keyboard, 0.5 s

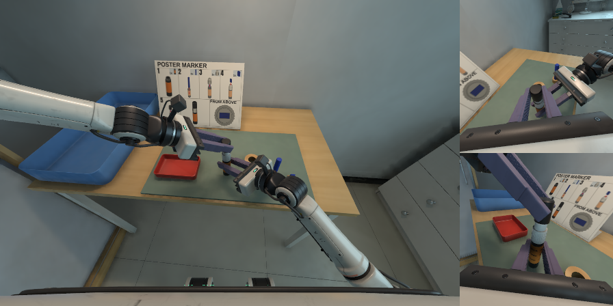R -19 448 348, -66 37 65, 70 0 72, 29. L -13 349 341, 73 59 36, 44 0 -90, 29. Base. Head 0 49. Camera 1278, 0 75 66, 100 0 0

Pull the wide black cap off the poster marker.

R> f1 x29 L> d2 r32 w33 e1 x10
